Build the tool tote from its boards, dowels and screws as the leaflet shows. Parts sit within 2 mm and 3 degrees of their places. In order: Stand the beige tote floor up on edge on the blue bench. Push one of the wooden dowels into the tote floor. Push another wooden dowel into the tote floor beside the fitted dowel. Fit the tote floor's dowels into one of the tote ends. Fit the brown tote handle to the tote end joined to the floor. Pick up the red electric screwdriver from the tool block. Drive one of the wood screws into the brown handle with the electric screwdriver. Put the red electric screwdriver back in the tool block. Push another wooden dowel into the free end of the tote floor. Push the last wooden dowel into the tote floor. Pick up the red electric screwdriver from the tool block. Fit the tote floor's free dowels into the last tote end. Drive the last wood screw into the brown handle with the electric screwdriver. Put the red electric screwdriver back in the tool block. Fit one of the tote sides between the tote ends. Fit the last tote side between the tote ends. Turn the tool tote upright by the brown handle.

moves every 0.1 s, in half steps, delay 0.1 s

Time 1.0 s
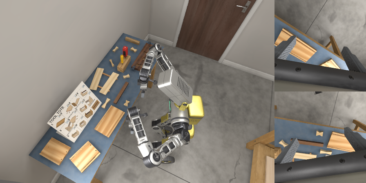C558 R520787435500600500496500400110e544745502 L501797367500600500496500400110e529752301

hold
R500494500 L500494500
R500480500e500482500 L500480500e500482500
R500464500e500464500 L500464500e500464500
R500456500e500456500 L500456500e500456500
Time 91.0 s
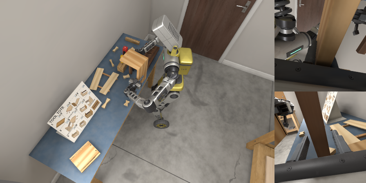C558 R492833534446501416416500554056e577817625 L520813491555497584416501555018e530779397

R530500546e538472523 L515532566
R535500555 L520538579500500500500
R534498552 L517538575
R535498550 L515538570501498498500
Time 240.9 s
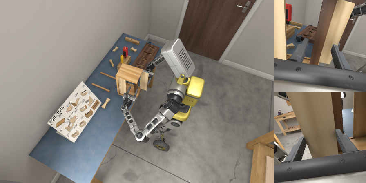C558 R524834485464500407407500536072e601800562 L503822462535500594594500465056e518807349

R459498515
R453498517
R451500518500498500500
R448500519
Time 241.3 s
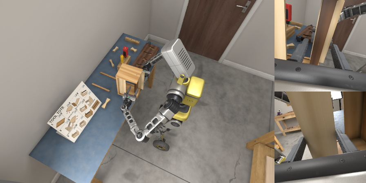C558 R514834488465500406406500535072e594801560 L503822462535500594594500465056e518807349

R445500520
R445500520
R445500520
R445500520
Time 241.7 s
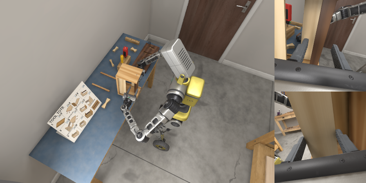C558 R502834493466500406406500534072e584802557 L503822462535500594594500465056e518807349

R445500520e452498479
R448498519
R468498512
hold
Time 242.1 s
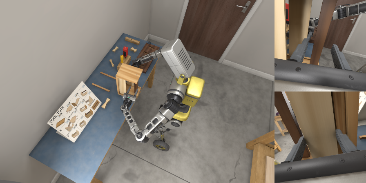C558 R492834497466500406406500534072e575802552 L503822462535500594594500465056e518807349

R500500500
hold
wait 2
R500500500500500500510
R500500500500500500507
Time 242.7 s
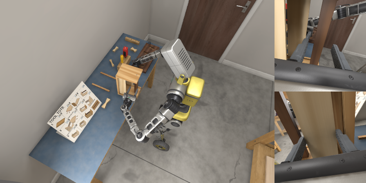C558 R492834497465500406406500535074e575802552 L503822462535500594594500465056e518807349

hold
hold
R501500503500512500500
R504500506500534500500
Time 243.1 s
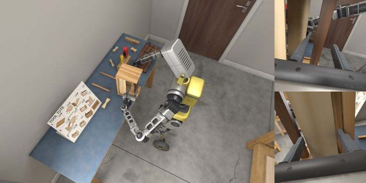C558 R492834497464500407407500536079e577802553 L503822462535500594594500465056e518807349

R508500512500546500500
R507500514500546500500
R499500513500534500500
R492502509500518500500
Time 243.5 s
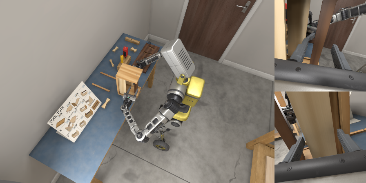C558 R493834499439500421421500561079e590804558 L503822462535500594594500465056e518807349

R483502508500508500500
R482500507
R482498507
R482500507
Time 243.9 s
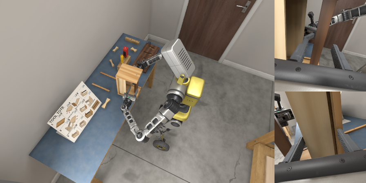C558 R490834501432500426426500568079e592806557 L503822462535500594594500465056e518807349

R484502506
hold
R497500501
hold
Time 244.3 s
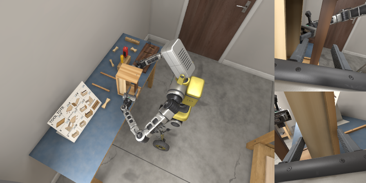C558 R487834502433500426426500567079e589806556 L503822462535500594594500465056e518807349

hold
R517498516 L507500523
R537496536e533480519 L514500543500502500497
R551488544 L518500547
R557476545 L515500540500500500497
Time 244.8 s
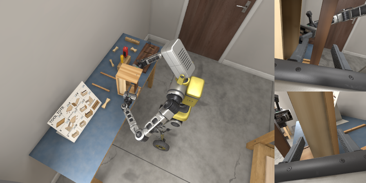C558 R492833507432500426426500568079e595802560 L505822468536500593593500464053e517809354

R561472544 L514500537
R562470547 L514500537499500502497
R562470547 L513500536
R558472543 L512500533
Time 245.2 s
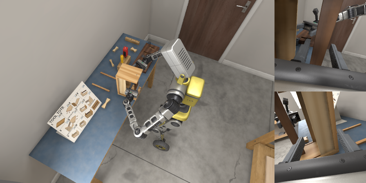C558 R506827517432500426426500568079e609795565 L508822477536500593593501464046e515812360

R534482526 L508500521
hold
hold
L499500497500500500460
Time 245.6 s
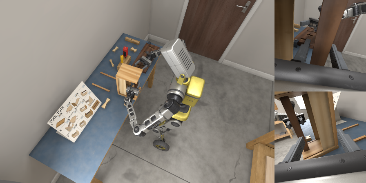C558 R512824522432500426426500568079e614792566 L509822480535500593593501465046e514812361

L500500500500500500460
L500500500500500500460
L498500499501498498490
L500500500500498500490
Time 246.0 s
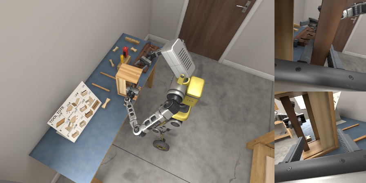C558 R512824522433500426426500567079e613792566 L510822480536500593593501464032e514812361

L500500500500500500490
hold
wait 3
L487490505499500493500
L474478510496500485500
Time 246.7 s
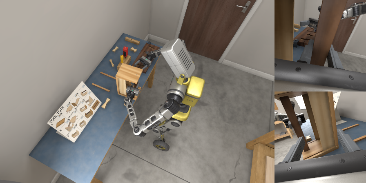C558 R512824522433500426426500567079e613792566 L509822480535500594594499465032e514812362

L460470515493500477500
L453466518490500474500
L445466520490498469500e468468528
L440466522488498468500
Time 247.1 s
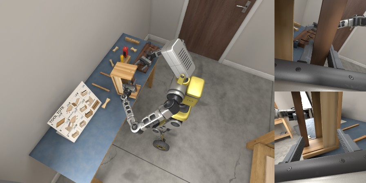C558 R512824522433500426426500567079e613792566 L499814484536500593591478465032e508806367

L437470525488498467500
L434474526488498467500
L432480525488498467500
L432484525488498468500
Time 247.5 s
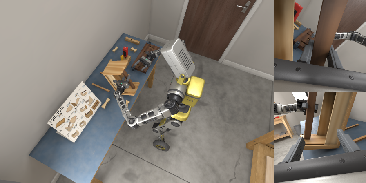C558 R512824522433500426426500567079e613792566 L485808489536500593581451468032e502800376

L432488525490498469500
L434494526490496469500
L438496523489496471500
L445498520489498471500
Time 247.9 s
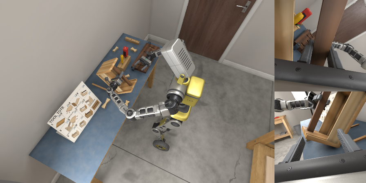C558 R512824522432500426426500568079e613792566 L470807495536500593567430474032e498796390

L464496513490498469500
L481490503490498469500
L493480490490494467500
L501474478492490468500
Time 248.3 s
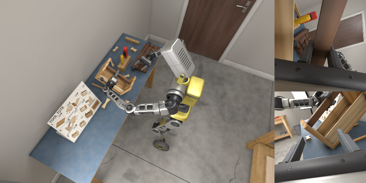C558 R512824522433500426426500567079e613792566 L464807495533500594545412484032e498794394

L506476467492484468500
L505480459494478469500
L506486446495476472500e513494405
L510494437496474474500e520494404
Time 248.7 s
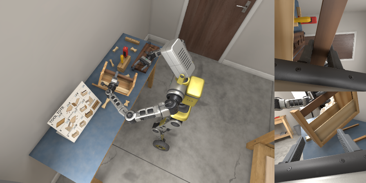C558 R512824522433500426426500567079e613792566 L465804486516500599523403496032e499793375

L509496430500472476500e529496404
L511498424501470478500
L509498419501468483500
L508498416503468488500
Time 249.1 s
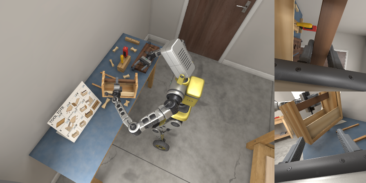C558 R512824522433500426426500567079e613792566 L466805469490500599507400501032e508793353

R502500501 L506500417503468493500
L505500419502470495500
L501498424502472495500
L496498430503472497500
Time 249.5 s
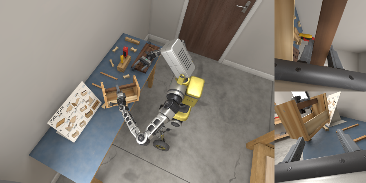C558 R512824522433500426426500567079e614792566 L466806453467501594502400502032e519796341

L490496434505472498500
L480498430505470498500
L473496427504468500500
L465498421504466502500
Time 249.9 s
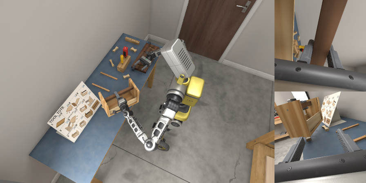C558 R512824522433500426426500567079e614792566 L463807437446501584500400501032e534803333

L458498416504464502500
L455500413504462500500
L455500413504462500500
L456502415504464502500e544550524
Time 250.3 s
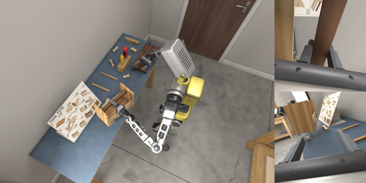C558 R512824522433500426426500567079e614792566 L453809416422501563500400501032e549814333

L459508419504466502500e537550529
L467524431504470502500
L476538450504478502500
L489540475503490499500
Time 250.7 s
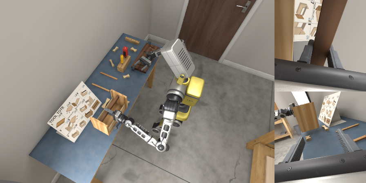C558 R512824522433500426426500567079e613792566 L445816401410500544500400501032e556824340

L497530492
L502514501502500501500
hold
hold
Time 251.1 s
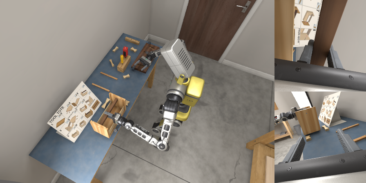C558 R512824522433500426426500567079e613792566 L445821400410500543500400501032e558826342

hold
hold
L500494500504500500500
L502492501
hold
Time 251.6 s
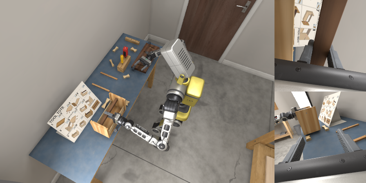C558 R512824522433500426426500567079e613792566 L445820400410500543500400500032e558826342

hold
hold
L501506498
L503514499
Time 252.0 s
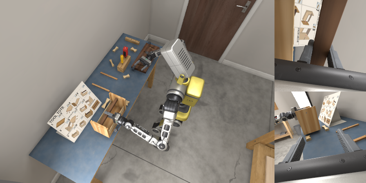C558 R512824522433500426426500567079e613792566 L445821400410500543500400500032e558827342

L503518499503498499500
L502514501
L502510501
L502508501500500500528
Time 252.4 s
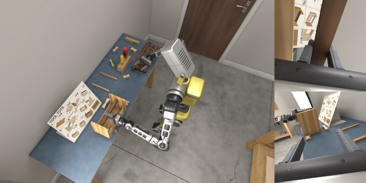C558 R512824522433500426426500567079e613792566 L445825400409500542500400500032e560829345

hold
hold
hold
hold
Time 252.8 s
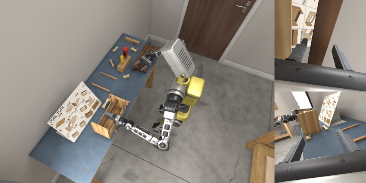C558 R512824522433500426426500567079e613792566 L445825400409499542501400500060e560829345

hold
hold
hold
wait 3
L498502499
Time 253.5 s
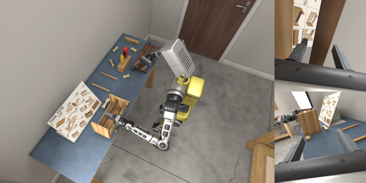C558 R512824522433500426426500567079e613792566 L445826400409500542500400500060e560829345

hold
hold
L500500500
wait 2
L533500484
L566500470
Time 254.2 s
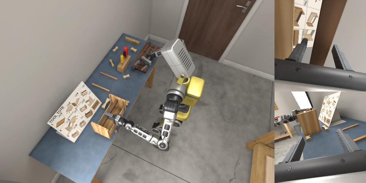C558 R512824522433500426426500567079e613792566 L446826399409500542500400500060e563828344

L577498464
L574496465500500500509
L574494465
L577490464499500502515
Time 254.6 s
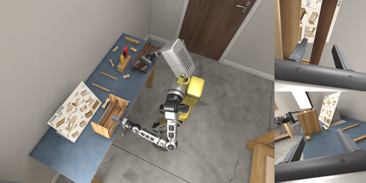C558 R512824522433500426426500567079e613792566 L462826392409501542499400500069e581823339

L579486465
L574486467
L544490480
hold
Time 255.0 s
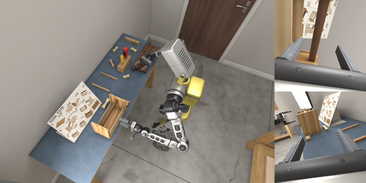C558 R512824522433500426426500567079e613792566 L479823384409500542500400501080e597814337

L498500499
hold
hold
hold
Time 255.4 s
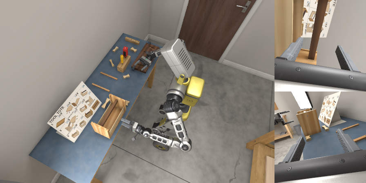C558 R512824522433500426426500567079e613792566 L479823384409500542500400500080e597814337

hold
hold
hold
hold
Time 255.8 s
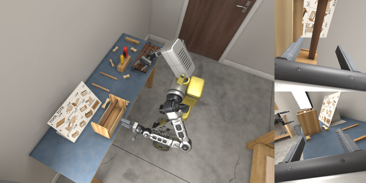C558 R512824522433500426426500567079e613792566 L479823384409500542500400500080e597815337

hold
hold
hold
hold
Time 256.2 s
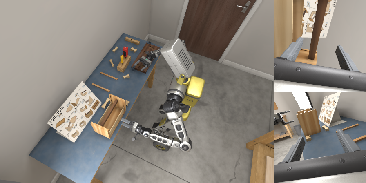C558 R512824522433500426426500567079e613792566 L479823384409500542500400500080e597815337

done
